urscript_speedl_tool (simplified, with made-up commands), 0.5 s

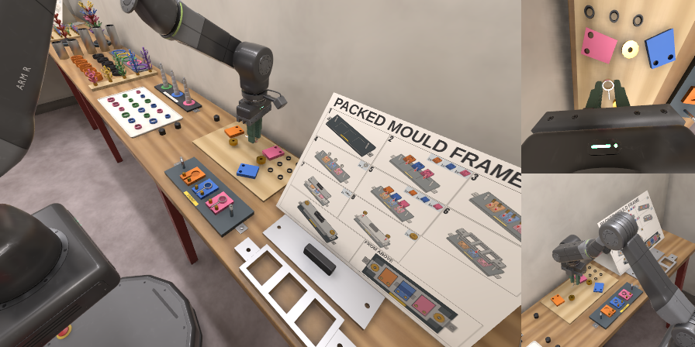R -10 425 607, 0 100 1, -56 1 -83, 21. Camera 482, 1 69 72, 100 -2 0

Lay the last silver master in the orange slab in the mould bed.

speedl(in_tool([-0.059, 0.172, -0.010, -0.01, 0.01, -1.14]), a=5)
rq_move(255)
